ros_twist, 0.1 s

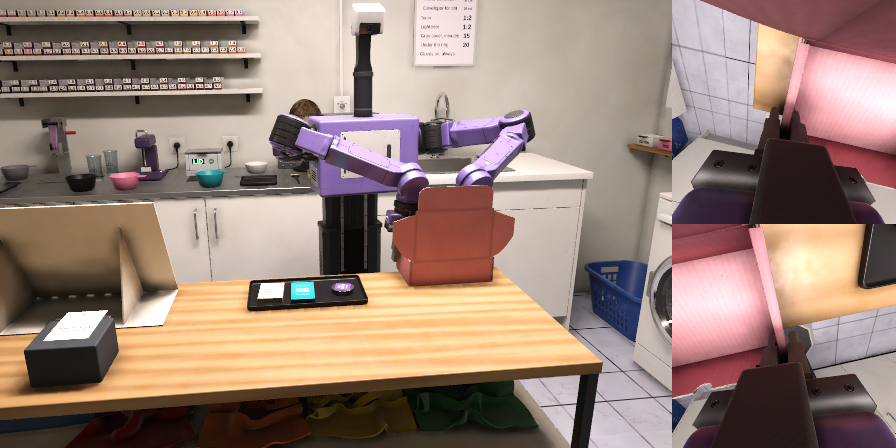R 463 -29 901, -2 -12 -99, -13 -98 12, 15. L 513 180 897, 1 12 -99, -14 -98 -12, 15. Base. Camera 1702 -527 1384, -93 24 -28, 26 97 -1

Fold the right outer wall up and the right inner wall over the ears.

right_twist: {linear: {x: 0.063, y: -0.103, z: 0.000}, angular: {x: -0.04, y: 0.03, z: -0.09}}
right_gripper: {position: 0.013}
left_twist: {linear: {x: 0.064, y: -0.104, z: 0.000}, angular: {x: 0.00, y: 0.00, z: 0.00}}
left_gripper: {position: 0.013}
cmd_vel: {linear: {x: 0.000, y: 0.000}, angular: {z: 0.00}}
